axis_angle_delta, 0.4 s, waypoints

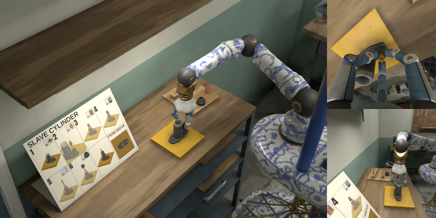R 442 287 73, -1 1 -100, -87 -49 0, 19, tips 0 -17 146, 17 7 147, -14 10 146. Camera -471 1300 1381, 53 -52 -67, -70 -72 0

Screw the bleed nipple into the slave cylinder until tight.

position: -0.1 -0.1 -0.1; rotation: 0.04 -0.02 1.00 9.3; gripper: 2.0; thumb: 0.0 -0.1 0.0; index: 0.0 0.1 -0.1; middle: -0.2 -0.1 0.0
